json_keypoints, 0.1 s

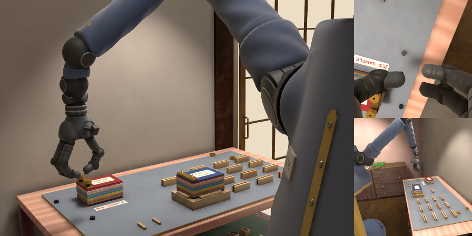R 576 -615 155, 0 0 -100, 73 69 0, 21, tips 0 -23 158, 15 21 160, -15 21 160. Base. Camera 381 585 552, -7 -98 -20, -100 8 -2
{"arm": {"points": [575.6, -615.6, 275.4, 560.6, -629.3, 155.3, 590.6, -600.8, 155.5], "thumb": [0.0, -22.8, 158.4], "index": [15.2, 21.3, 159.9], "middle": [-15.2, 20.9, 159.8]}, "base": [0.0, 0.0, 0.000]}

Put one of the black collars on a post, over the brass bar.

{"arm": {"points": [568.2, -624.6, 240.6, 552.0, -636.9, 120.6, 584.2, -610.9, 120.7], "index": [15.2, 21.3, 159.8], "middle": [-15.2, 21.0, 159.7]}}
